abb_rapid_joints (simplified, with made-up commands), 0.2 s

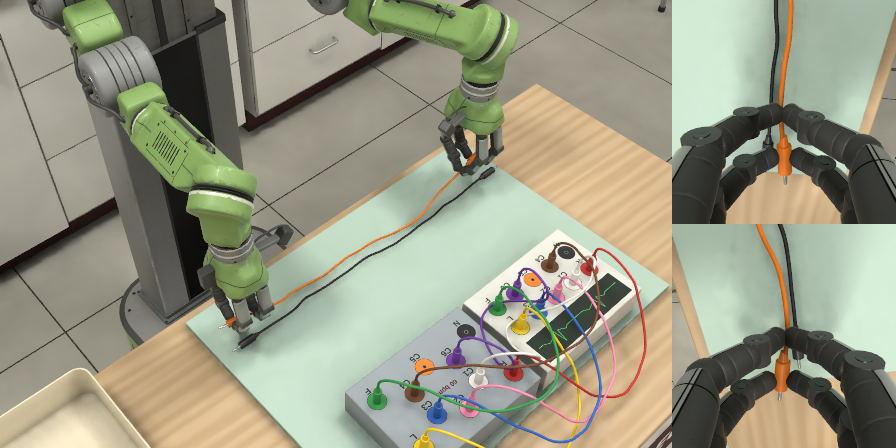R joints 8 -21 77 44 44 -124 42, 485 -247 69, 0 2 -100, 99 -10 0, 0, tips 19 -5 148, 18 7 148, -18 9 147, -18 -14 147. L joints 5 -17 69 51 48 -129 47, 490 227 70, 0 -2 -100, -100 -8 0, 0, tips 18 5 147, 18 -8 147, -18 -10 146, -18 12 146. Torso joints 819. Base. Camera 1128 -628 1082, -50 44 -75, 67 75 -1
T_ROB_R: MoveAbsJ [7.6,-20.7,76.9,43.7,44.4,-124.2,41.7], v10, fine, tool0;
T_ROB_R: g_MoveTo 0.0;
T_ROB_R: Set_thumb [18.6,-5.0,147.7];
T_ROB_R: Set_index [18.4,7.1,147.7];
T_ROB_R: Set_middle [-18.4,8.6,147.3];
T_ROB_R: Set_ring [-18.4,-13.6,147.1];
T_ROB_L: MoveAbsJ [4.8,-17.5,69.3,51.0,47.6,-129.1,46.6], v10, fine, tool0;
T_ROB_L: g_MoveTo 0.0;
T_ROB_L: Set_thumb [18.2,4.7,147.3];
T_ROB_L: Set_index [18.4,-7.8,147.4];
T_ROB_L: Set_middle [-18.4,-10.4,146.1];
T_ROB_L: Set_ring [-18.4,12.0,146.3];
Set_torso [818.6];
Set_base [0.0,0.0,0.0];

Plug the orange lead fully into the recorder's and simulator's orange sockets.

T_ROB_R: MoveAbsJ [6.9,-13.2,80.1,35.2,48.2,-126.2,57.2], v300, fine, tool0;
T_ROB_R: Set_thumb [18.6,4.1,143.5];
T_ROB_R: Set_index [18.4,-5.2,142.3];
T_ROB_R: Set_middle [-18.4,-3.6,142.3];
T_ROB_R: Set_ring [-18.4,-1.5,142.4];
T_ROB_L: MoveAbsJ [4.3,-10.8,73.3,42.4,51.1,-131.0,61.8], v300, fine, tool0;
T_ROB_L: Set_thumb [18.2,-4.4,143.2];
T_ROB_L: Set_index [18.4,4.2,142.0];
T_ROB_L: Set_middle [-18.4,-1.2,142.1];
T_ROB_L: Set_ring [-18.4,2.4,142.7];
